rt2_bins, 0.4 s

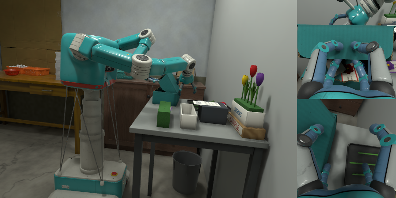R 609 -25 876, 11 67 -73, 81 -49 -33, 108, tips 0 -60 123, 61 0 123, 0 61 123, -63 0 123. L 451 -31 931, 98 -13 -16, 2 -72 69, 27, tips 0 20 123, 18 0 122, 0 -21 124, -20 0 123. Base. Camera 444 -1220 1043, -5 98 -21, 100 7 6

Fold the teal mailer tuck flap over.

0 128 128 129 129 127 129 31 128 127 128 128 128 128 128 128 128 129 128 128 129 128 127 129 127 129 241 128 115 121 111 128 118 128 145 118 145 128 118 128 128 128
